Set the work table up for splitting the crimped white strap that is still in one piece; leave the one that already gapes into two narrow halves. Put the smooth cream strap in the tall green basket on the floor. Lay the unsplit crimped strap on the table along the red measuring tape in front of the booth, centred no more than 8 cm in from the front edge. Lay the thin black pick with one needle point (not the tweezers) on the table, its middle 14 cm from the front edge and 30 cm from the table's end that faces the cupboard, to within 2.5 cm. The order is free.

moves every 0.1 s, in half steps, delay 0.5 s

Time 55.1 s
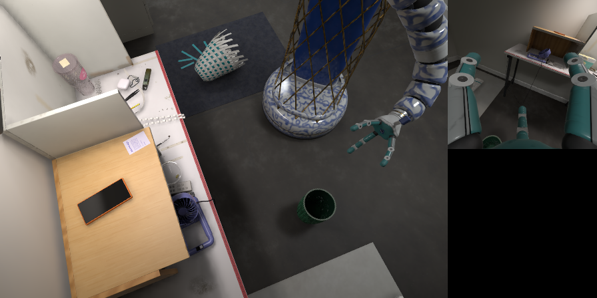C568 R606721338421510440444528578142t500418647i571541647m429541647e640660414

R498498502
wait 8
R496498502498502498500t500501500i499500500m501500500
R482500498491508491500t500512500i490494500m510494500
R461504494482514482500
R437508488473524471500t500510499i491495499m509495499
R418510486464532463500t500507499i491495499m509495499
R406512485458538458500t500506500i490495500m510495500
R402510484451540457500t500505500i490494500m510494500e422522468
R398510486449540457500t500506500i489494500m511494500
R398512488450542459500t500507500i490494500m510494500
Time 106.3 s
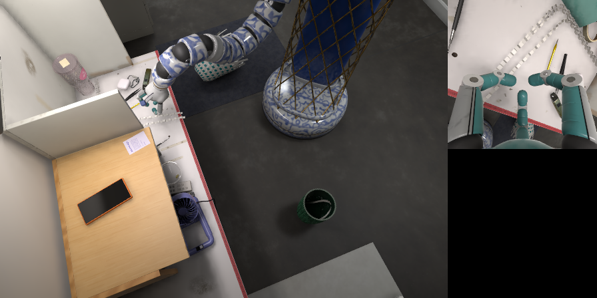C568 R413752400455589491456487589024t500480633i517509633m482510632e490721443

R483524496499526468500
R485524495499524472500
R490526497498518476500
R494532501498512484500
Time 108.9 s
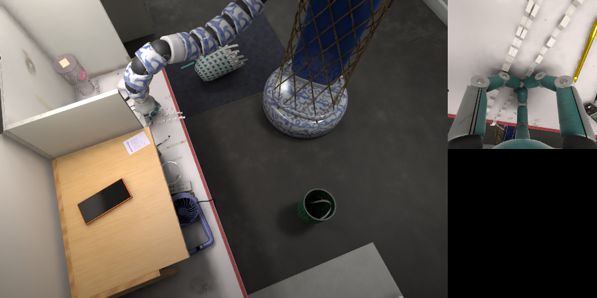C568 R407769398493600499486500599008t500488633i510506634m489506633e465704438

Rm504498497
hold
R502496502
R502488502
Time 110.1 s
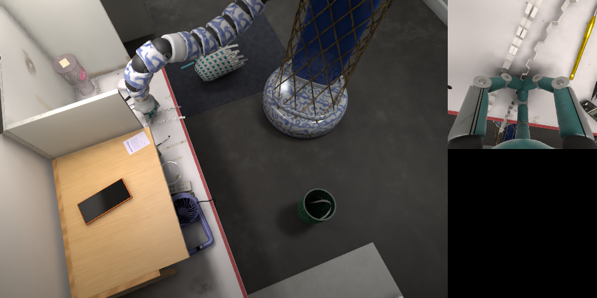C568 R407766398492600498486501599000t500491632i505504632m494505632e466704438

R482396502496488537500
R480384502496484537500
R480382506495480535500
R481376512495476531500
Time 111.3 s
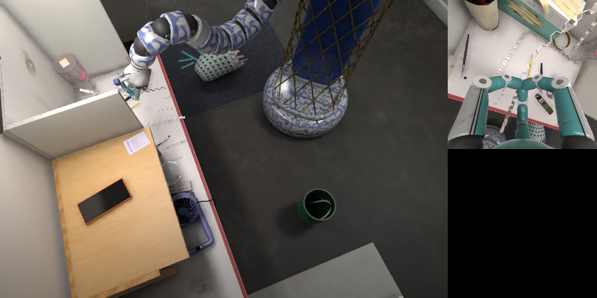C568 R401726401453586482465501594000t500491632i505504632m493504632e478705442

R519464554506462521500e538504514
R526480560506462523500e542518520
R528490561508462523500e543524524
R528496563510462523500e539524526
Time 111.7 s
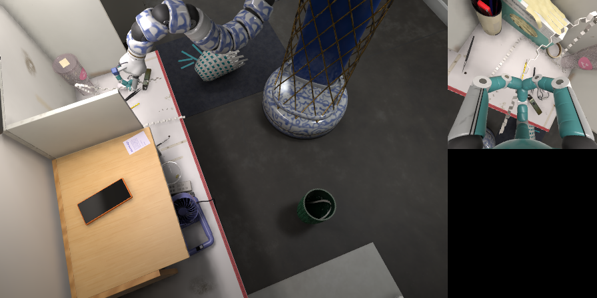C568 R400716403451584475455500589000t500491632i505504632m493504632e480700440

R530500563510462523500e539522526
R530500561510462523500e539518524
R528498560510464523500e536514522
R525500550508470519500e530508517
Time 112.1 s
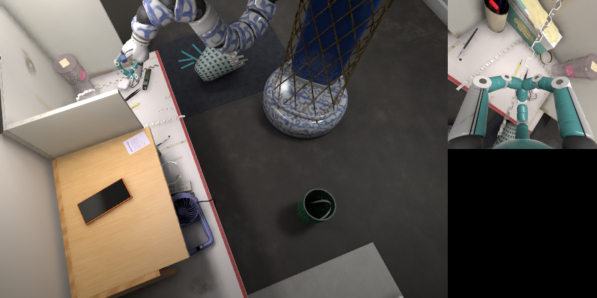C568 R403710410448579467438491578000t500491632i505504632m493504632e486699442

R520502540508476515500e523504512
R515498527505484510500e515500507
hold
hold
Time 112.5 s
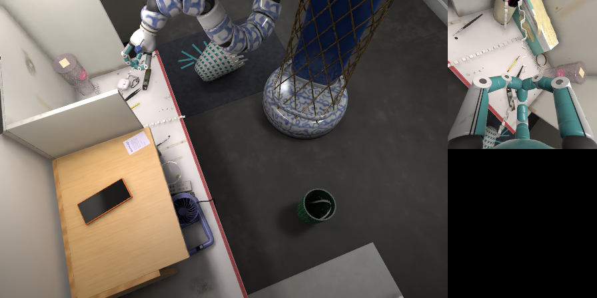C568 R407710420445574460426479563000t500491632i505504632m493504632e492703446

hold
hold
hold
hold
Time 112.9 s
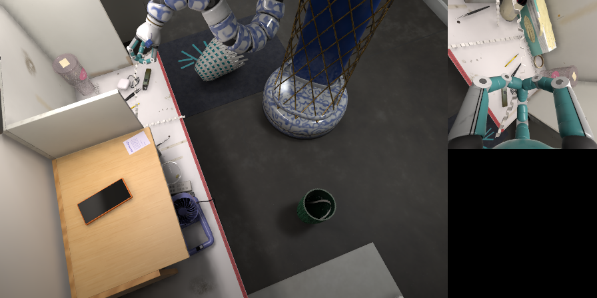C568 R410710426445571456420471553000t500491633i505504632m493504632e497704448

hold
hold
hold
hold
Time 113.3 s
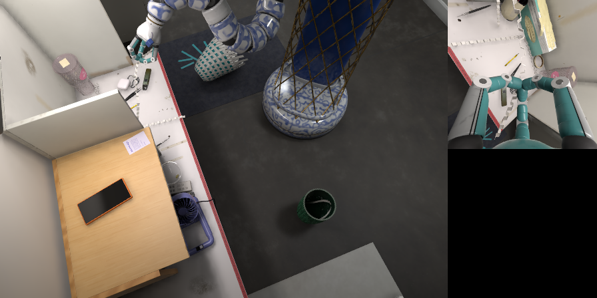C568 R410710426445571456420470552000t500491632i505504632m493504632e497703448

R500488516506496501500e504466483
R499478530512490501500e506436475
R499470552518484500500e503400472
R499468566524478500500
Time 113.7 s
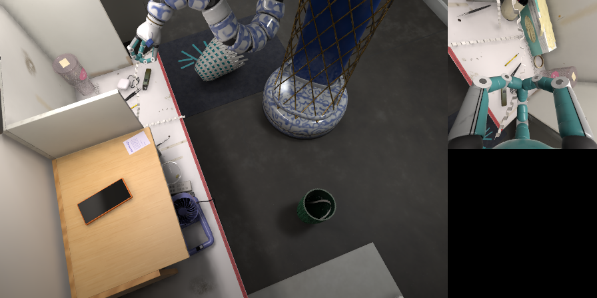C568 R410710426445571456420470552000t500491632i505504632m493504632e497703448

R500480580530474499500
R499498589534472499500
R503518592536472500500
R511540591536472502500
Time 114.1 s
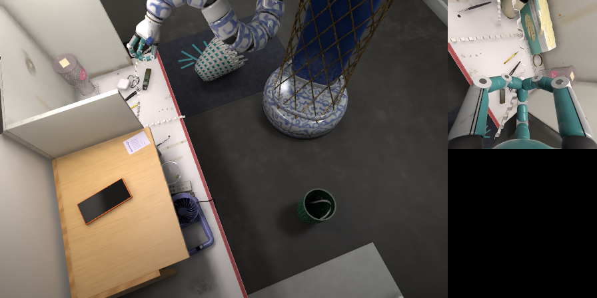C568 R410709429446572457419469549000t500491633i505504632m493504632e497700447

R526564578533474505500
R540586562527476505500
R549602547523480508500e554560497
R552612537521484508500e564568498
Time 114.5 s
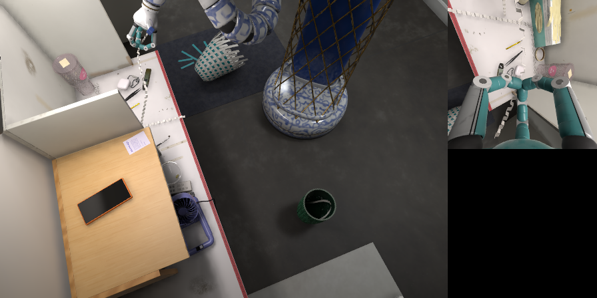C568 R409707441452579461413463532000t500491633i505504632m493504632e496685446

R543618528519488508500e564580500
R532620519517492506500e555594507
R518622514517496506500e546608514
R509618509515498505500
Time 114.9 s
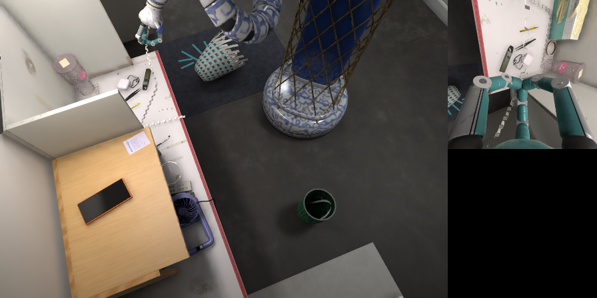C568 R413717452455583468411457513000t500491633i505504632m493504632e496685448

R505616506515500505500
R500608502513500505500e536586517
R500592500511500505500e528582519
R500574500e520570520
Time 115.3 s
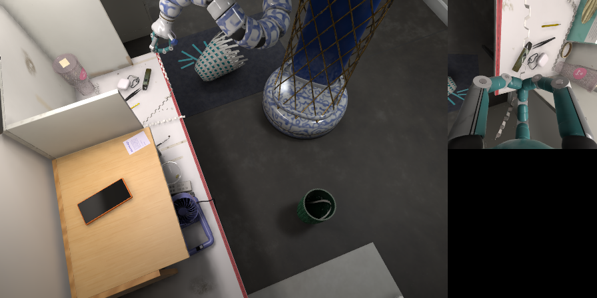C568 R419735457453584473412452503000t500491633i505504632m493504631e506697448

R498556500
R498548498
R496542498
R498536496
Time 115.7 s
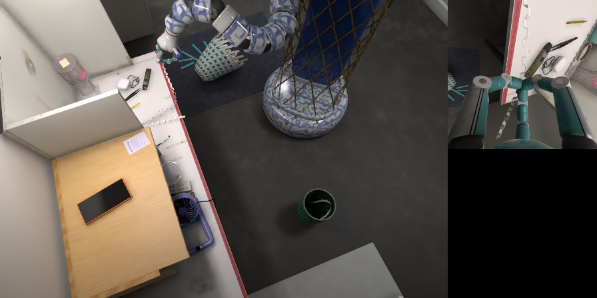C568 R419753458452585479413451498000t500491633i505503632m493504631e511711450

R500526498
hold
hold
hold
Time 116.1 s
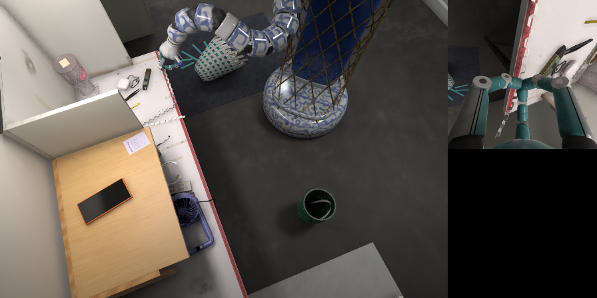C568 R418763458451585481414449497000t500491633i505503632m493504631e514720453

hold
hold
hold
R500496502
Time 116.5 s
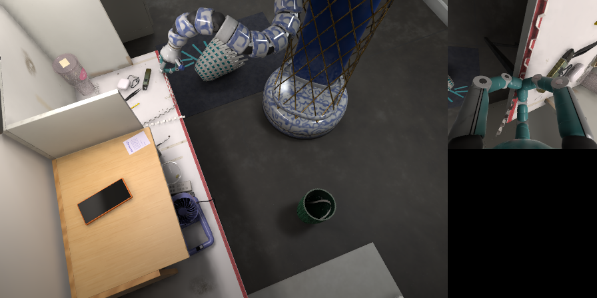C568 R418767457451585481414450497000t500491633i505503632m493504631e515723454

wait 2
R498498502502496502500
R496498500504492502500
R494498499506490503500
R494498497506490503500
R494498497506488503500
R494498497506488503500
R494498499506490503500
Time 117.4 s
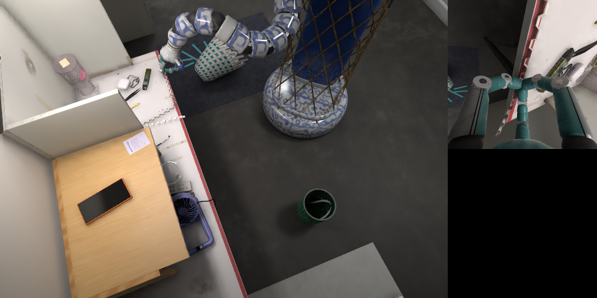C568 R417767458451585481414449497000t500491633i505503632m493504631e514723454

R494498499506490501500
hold
hold
hold
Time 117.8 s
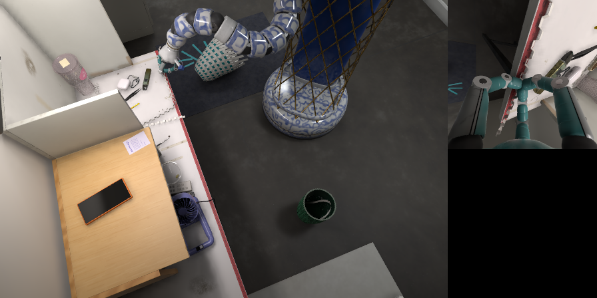C568 R416767457451585481415448490000t500491633i505503632m493504631e513724455

hold
hold
hold
R504500500
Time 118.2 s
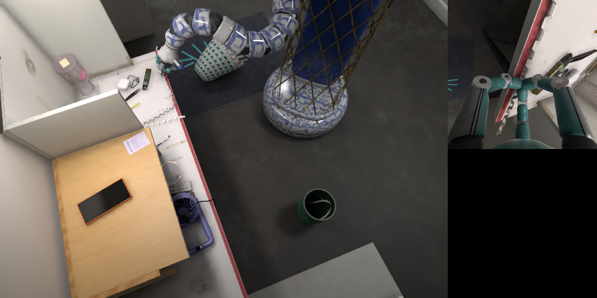C568 R415767457451585481416448485000t500491633i505503632m493504631e512725456

R504500500500500502500
hold
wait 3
Rt500499499i500500499m500500499
Rt500492500i508504500m494504500
